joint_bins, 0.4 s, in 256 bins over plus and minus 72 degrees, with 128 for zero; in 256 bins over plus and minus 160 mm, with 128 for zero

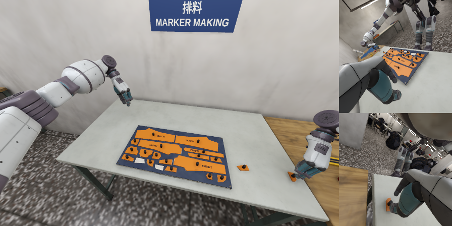R joints 96 68 -82 80 115 -106 -132, 581 -521 56, -6 5 -100, -82 56 8, 13, tips 21 34 153, 23 82 155, 9 54 93. L joints 103 46 -67 53 115 -107 -103, 786 423 174, -4 -6 -100, 43 90 -7, 13, tips 21 -35 154, 23 -81 155, 9 -54 92. Torso joints 438. Base. Camera 220 17 603, 76 15 -63, 20 -98 0

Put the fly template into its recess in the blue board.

127 127 128 127 128 129 127 28 128 129 128 128 128 128 128 128 128 128 128 128 128 128 128 128 27 128 128 128 128 128 128 128 128 128 128 128 128 128
